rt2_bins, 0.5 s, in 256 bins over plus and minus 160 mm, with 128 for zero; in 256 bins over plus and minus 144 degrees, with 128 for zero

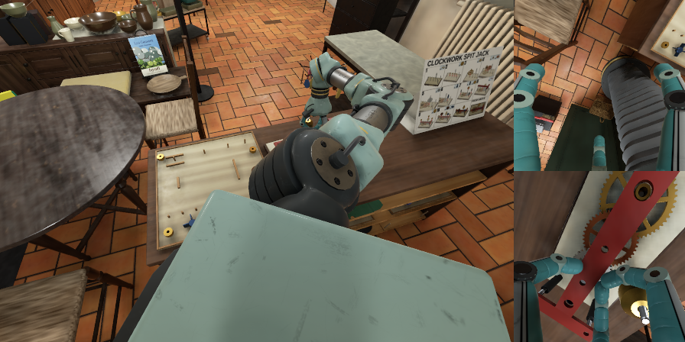R 30 -730 88, -14 19 -97, 62 -75 -24, 19, tips 0 -31 135, 5 8 128, -8 8 127. L 487 56 375, 0 0 -100, 0 -100 0, 142, tips 0 82 147, 71 -41 147, -71 -41 147. Base. Head -71 53. Camera 48 -74 657, 19 -57 -80, -95 -33 0

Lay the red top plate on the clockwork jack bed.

0 128 128 114 128 128 128 247 128 128 128 128 128 128 128 128 128 128 128 128 128 128 128 0 128 128 128 128 128 128 128 128 128 128 128 128 128 128
